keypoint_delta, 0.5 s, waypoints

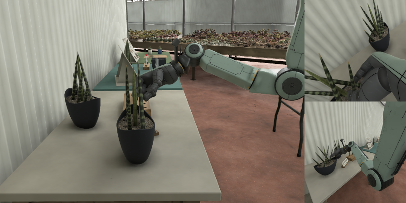R -40 243 858, -36 47 -80, -82 25 51, 10, tips 21 36 148, 21 78 150, 9 52 79, -13 50 71. Base. Camera 437, -1 29 96, 100 2 0

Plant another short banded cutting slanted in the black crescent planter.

R507496514505498497496500503t499495500i499503500m500499509r500498509 B500500500
